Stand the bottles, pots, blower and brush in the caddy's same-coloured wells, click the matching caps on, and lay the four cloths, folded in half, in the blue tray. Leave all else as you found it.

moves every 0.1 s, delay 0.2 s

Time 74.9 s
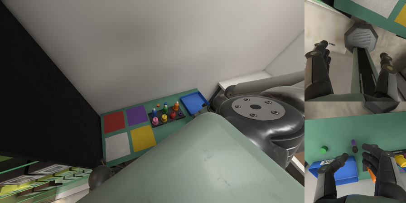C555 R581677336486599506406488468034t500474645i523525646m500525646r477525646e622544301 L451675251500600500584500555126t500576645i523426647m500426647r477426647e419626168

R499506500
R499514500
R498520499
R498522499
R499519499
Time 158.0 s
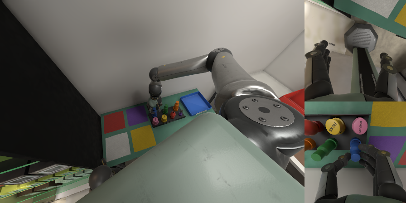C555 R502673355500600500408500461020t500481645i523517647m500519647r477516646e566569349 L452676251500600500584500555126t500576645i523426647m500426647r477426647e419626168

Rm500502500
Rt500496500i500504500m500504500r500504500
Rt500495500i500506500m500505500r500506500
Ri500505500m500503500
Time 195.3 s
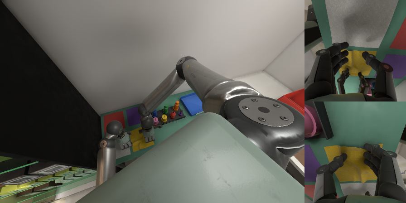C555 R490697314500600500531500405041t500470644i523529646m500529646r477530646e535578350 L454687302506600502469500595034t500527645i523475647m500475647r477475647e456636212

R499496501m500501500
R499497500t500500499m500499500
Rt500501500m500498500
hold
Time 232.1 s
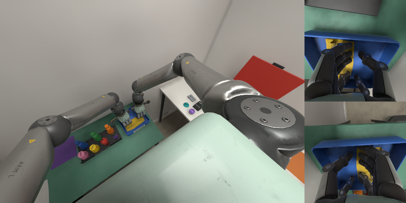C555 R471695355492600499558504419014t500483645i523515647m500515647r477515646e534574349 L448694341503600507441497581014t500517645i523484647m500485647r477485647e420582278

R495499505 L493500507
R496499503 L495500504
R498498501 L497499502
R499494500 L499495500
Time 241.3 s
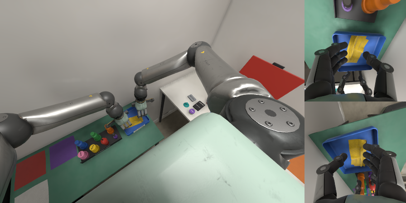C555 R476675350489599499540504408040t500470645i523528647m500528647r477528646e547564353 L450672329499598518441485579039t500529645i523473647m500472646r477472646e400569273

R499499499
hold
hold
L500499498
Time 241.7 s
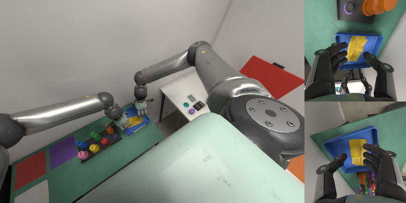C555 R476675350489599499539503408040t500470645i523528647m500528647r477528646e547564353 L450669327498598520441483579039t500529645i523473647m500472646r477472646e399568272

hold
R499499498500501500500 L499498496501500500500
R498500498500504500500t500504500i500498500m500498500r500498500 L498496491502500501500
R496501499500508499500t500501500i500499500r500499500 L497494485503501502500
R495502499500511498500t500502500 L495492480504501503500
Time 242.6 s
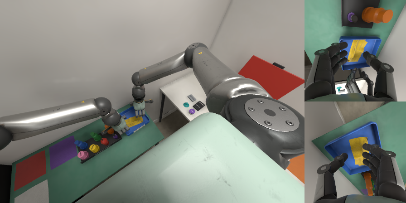C555 R474676350491600500526502404036t500472645i523527647m500526647r477527646e543566352 L449667320495597525443477579039t500529645i523473647m500472646r477472646e393566269

R493503499499515498500m500501500 L490496475505500503500t500508500i500492500m500492500r500492500
R493503499499515498500 L489498476505500503500
R493503498500516497500 L488499477504499503500
R492503498500516497500 L488500478504499503500
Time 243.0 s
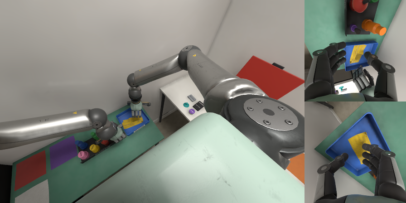C555 R470678350495600500500500400035t500473645i523526646m500526646r477526646e538568352 L444664308490593534446466577049t500534645i523467647m500467646r477467646e387565264

R493503498499515498500 L491500482503500503500e493500494
R493503498499515498500 L493500486502500502500e497498496
R494503498499515498500 L497499491
R493503498498515498500 L499499496
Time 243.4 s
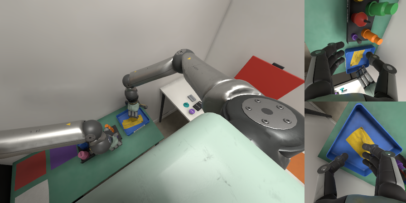C555 R467679350499600500476500403036t500473645i523526646m500526646r477526646e532571350 L439664300486591540447459574055t500537645i523465647m500464646r477464646e384566260

R494503498498515498500
R493503498498515498500
R494504498498516497500
R493503497498516497500
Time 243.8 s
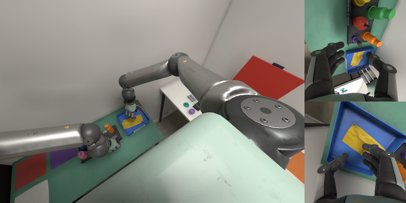C555 R464681349502600497455499411036t500473645i523526646m500526646r477526646e527574349 L438664298485590540447458574055t500537645i523464647m500464646r477464646e383565259

R493503497498515498500
R494503497498515498500
R494503497498515498500
R494503497498515498500
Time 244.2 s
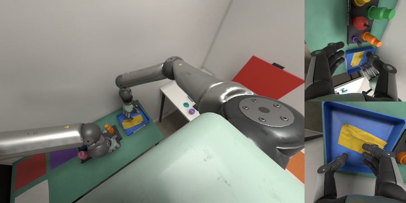C555 R461683349505600493435498424036t500473645i523526646m500526646r477526646e522577346 L438664298485590540447458574055t500537645i523464647m500464646r477464646e383565259

R494504497498515498500
R493504497498516498500
R495503497498515498500
R495503497498514498500
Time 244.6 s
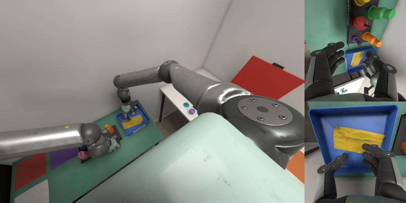C555 R458685348506599489419498441036t500473645i523526646m500526646r477526646e518580344 L438664298485590540447458574055t500537645i523464647m500464646r477464646e383565259

R497504498499512498500
R498505498499509499500
R498505498499505500500
R499507499500502500500
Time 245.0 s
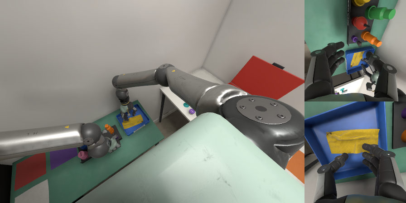C555 R456687347506599485409500460036t500473645i523526646m500526646r477526646e515582342 L438664298485590540447458574055t500537645i523464647m500464646r477464646e383565259

R499509499
R500509499
R501509498
R501509499
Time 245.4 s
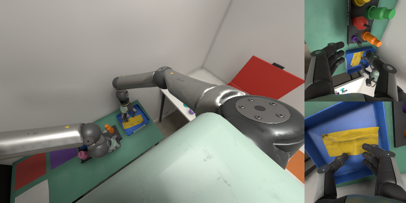C555 R455690347506598484407500464036t500473645i523526646m500526646r477526646e513584340 L438664298485590540447458574055t500537645i523464647m500464646r477464646e383565259

R501506499
hold
hold
hold
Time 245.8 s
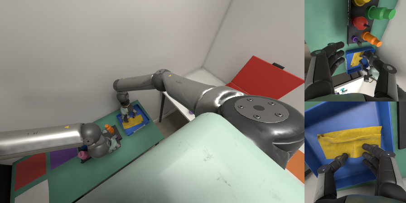C555 R455694347506598484407500464036t500473645i523526646m500526646r477526646e511586338 L438664298485590540447458574055t500537645i523464647m500464646r477464646e383565259

hold
hold
L502499499
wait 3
Rt500503500i500497500m500497500r500497500
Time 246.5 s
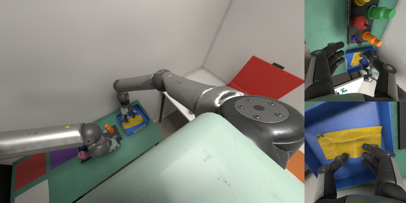C555 R455694347506599484407500464036t500473645i523526646m500526646r477526646e511586338 L438664298485590540447458574055t500537645i523464647m500464646r477464646e383565260

Rt500503499i500499500m500499500r500499500
Rt500507498i500497499m500497499r500497499
Rt500501500i500499500m500499500r500498500
Rt500503500i500496500m500496500r500496500
hold
Ri500499500m500499500r500500501
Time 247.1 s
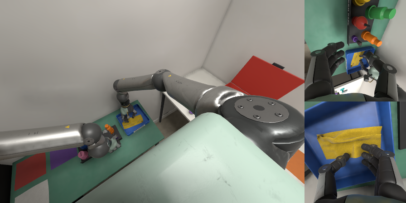C555 R455694347506599484407500464029t500477644i523523646m500523646r477523646e511586338 L438664298485590540447458574055t500537645i523464647m500464646r477464646e383565260

Rt500506498i500498499m500498499r500498499
Rt500499500i500501500m500501500r500501500
Rt500503500i500498500m500498500r500498500
R501500499t500498502i500500501m500500501r500500501
Rt500502501i500497500m500497500r500496500
Rt500501500i500499500m500499500r500499500
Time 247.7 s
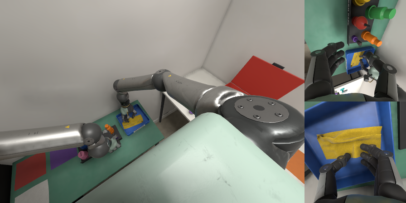C555 R455694347506599484407500464023t500479644i523521646m500521646r477521646e511586338 L438664298485590540447458574055t500537645i523464647m500464646r477464646e383565260

Rt500507498i500496499m500496499r500496499
Rt500501500i500498500m500498500r500498500
Rt500503500i500499500m500499500
Rt500506498i500497499m500497499r500496499
Rt500499500i500501500m500501500r500501500
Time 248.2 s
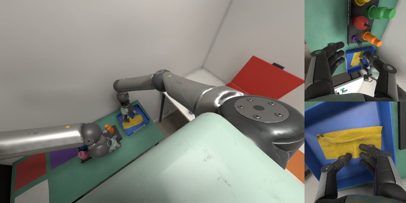C555 R455694347506599484407500464017t500482644i523518646m500518646r477518646e511586338 L438664298485590540447458574055t500537645i523464647m500464646r477464646e383565260

Rt500502500i500498500m500499500r500498500
Rt500498502i500501501m500501501r500500501
Rt500500502i500497501m500497501r500497501
Rt500502500i500499500m500499500r500499500
Rt500501500i500499500r500499500
Rt500501500i500499500r500499500
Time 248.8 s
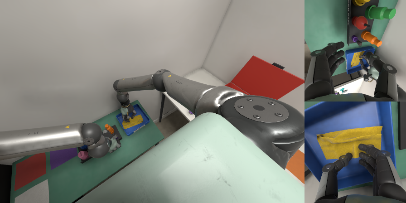C555 R455694347506599484407500464016t500484645i523517646m500517646r477516647e511586338 L438664298485590540447458574055t500537645i523464647m500464646r477464646e383565260

Rt500504498i500498499m500498499r500497499
Rt500501500i500499500m500500501r500499500
Rt500502500i500496500m500497501r500497500
Rm500497501
Ri500500501m500499500r500499500
Rt500506498i500498499m500497499r500496499
Rt500511496i500495498m500495498r500494498
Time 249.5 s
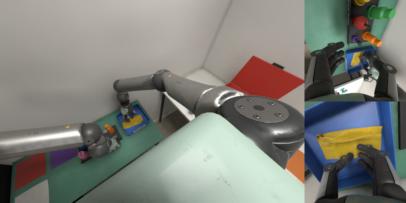C555 R455694347506599484407500464010t500487645i523513646m500514647r477512647e511586338 L438664298485590540447458574055t500537645i523464647m500464646r477464646e383565260

Rt500512495m500494498r500494498
R500500499i500495498m500495498r500495498
Rt500507497i500496499m500495498r500496499
hold
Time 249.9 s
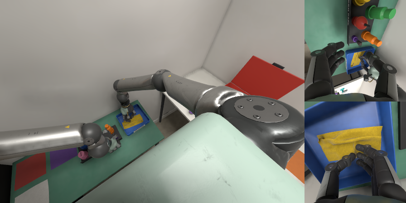C555 R455694347506599484407500464000t500493642i523509645m500511646r477507645e511586338 L438664298485590540447458574055t500537645i523464647m500464646r477464646e383565260

hold
hold
Rt500506497m500493498
hold
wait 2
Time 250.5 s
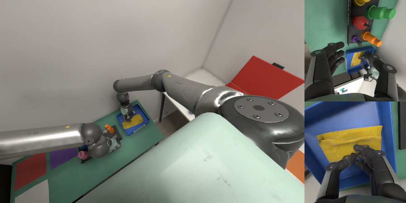C555 R455695347506599484407500464000t500495642i523505644m500512646r477504644e511587338 L438664298485590540447458574055t500537645i523464647m500464646r477464646e383565260

hold
R502499499r500499500
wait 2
Rt500507497i500499500
hold
R501498499
R502493498
R502488497m500492498
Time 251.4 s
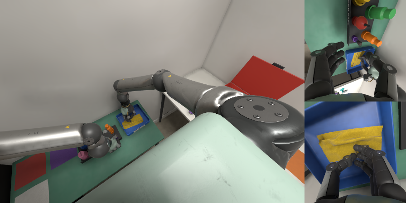C555 R455695347506599484407500464000t500495642i523505644m500512646r477503644e511587338 L438664298485590540447458574055t500537645i523464647m500464646r477464646e383565260

R503486496
R503485496e504491506
R502484496t500507497r500499500
R503484496i500499500
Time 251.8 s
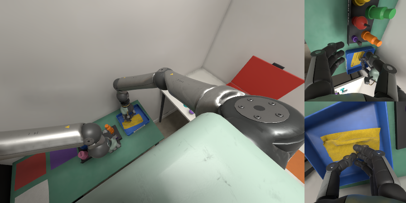C555 R456691346506599484407500464000t500495642i523504644m500512647r477503644e514585340 L438664298485590540447458574055t500537645i523464647m500464646r477464646e383565260

R503485496
R502488496
R502493497m500491497
Rt500507497
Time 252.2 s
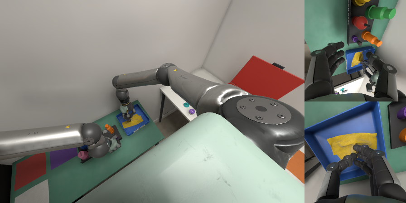C555 R457685345506599484407500464000t500496642i523504644m500512647r477502644e517581343 L438664298485590540447458574055t500537645i523464647m500464646r477464646e383565260

hold
hold
R500499499t500508496i500499500r500499500
hold
Rm500490497
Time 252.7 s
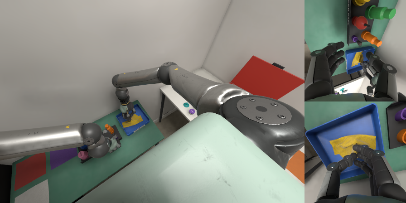C555 R457683344506599484407500464000t500496643i523503644m500512647r477502644e518581343 L438664298485590540447458574055t500537645i523464647m500464646r477464646e383565260

hold
R501496499
R501489498501498500500
R502482497502497501500e503484507
R503477496502496501500e504478509
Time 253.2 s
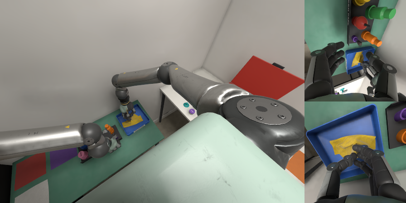C555 R457682344506599484407500464000t500496643i523503644m500512647r477501644e518581343 L438664298485590540447458574055t500537645i523464647m500464646r477464646e383565260

R503475496502495501500e504474509
R503474495502495501500e503475508
R504474495503495501500e504475507
R506475495502495501500e505475506
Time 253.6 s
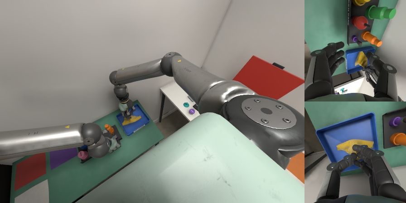C555 R458672343505599488410500457000t500496643i523502644m500512647r477501644e520572347 L438663298485590540447458574055t500537645i523464647m500464646r477464646e383565260

R510475495502495501500e507473506
R513475495502496501500e511472506
R515475494501496501500e510472506
R516476494501496500500e512477504
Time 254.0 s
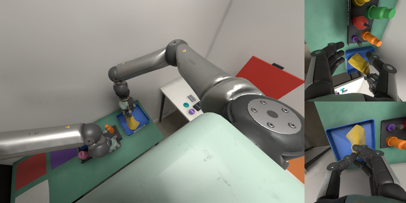C555 R461662341504600492413500451000t500496643i523502644m500512647r477501644e524561350 L438664298485590540447458574055t500537645i523464647m500464646r477464646e383566260

R514480495501497500500e511483503
R510485496501497501500
R507491497
R503495498 L500499500
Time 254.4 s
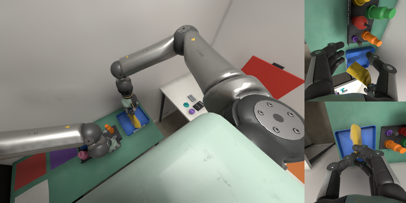C555 R467652339504600494416500446000t500496643i523502644m500512647r477501644e529550353 L438663298485590540447458574055t500537645i523464647m500464646r477464646e383565260

hold
hold
hold
hold
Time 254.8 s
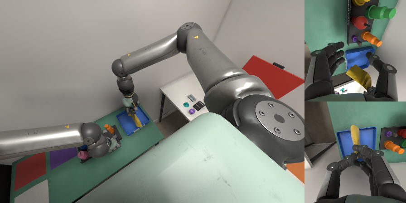C555 R468651339503600494416500446000t500496643i523502644m500512647r477501644e532548353 L438663298485590540447458574055t500537645i523464647m500464646r477464646e383565260

hold
hold
hold
hold
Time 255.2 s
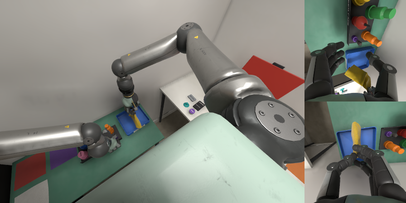C555 R468651339503600494416500445000t500496643i523502644m500512647r477501644e532548353 L438663298485590540447458574055t500537645i523464647m500464646r477464646e383565260

hold
R500499499
hold
hold
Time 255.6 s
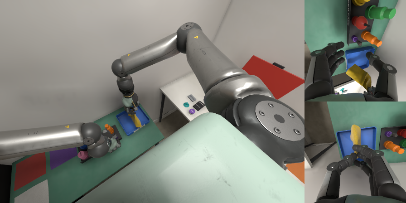C555 R468651339503600494416500446000t500496643i523502644m500512647r477501644e532548353 L438663298485590540447458574055t500537645i523464647m500464646r477464646e383565260

hold
hold
hold
hold
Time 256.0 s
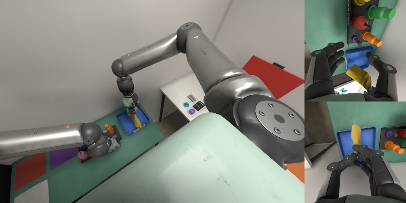C555 R468651339503600494416500445000t500496643i523502644m500512647r477501644e532548353 L438663298485590540447458574055t500537645i523464647m500464646r477464646e383565260

hold
hold
hold
hold
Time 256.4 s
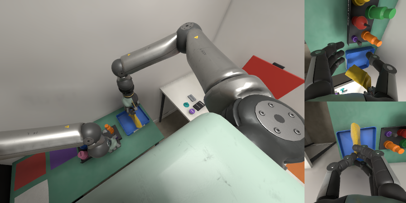C555 R468651339503600494416500445000t500496643i523502644m500512647r477501644e532548353 L438663298485590540447458574055t500537645i523464647m500464646r477464646e383565260

hold
hold
hold
hold
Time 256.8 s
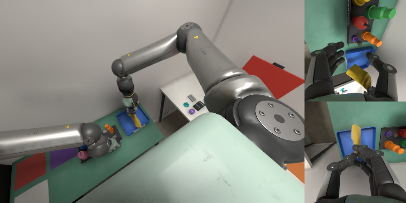C555 R468651339503600494416500445000t500496643i523502644m500512647r477501644e532548353 L438663298485590540447458574055t500537645i523464647m500464646r477464646e383565260

hold
hold
hold
hold
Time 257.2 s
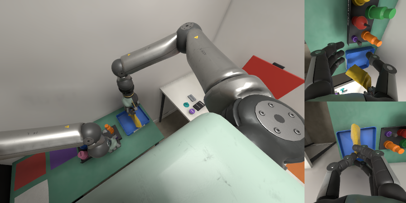C555 R468651339503600494416500446000t500496643i523502644m500512647r477501644e532548353 L438663298485590540447458574055t500537645i523464647m500464646r477464646e383565260

hold
hold
hold
hold
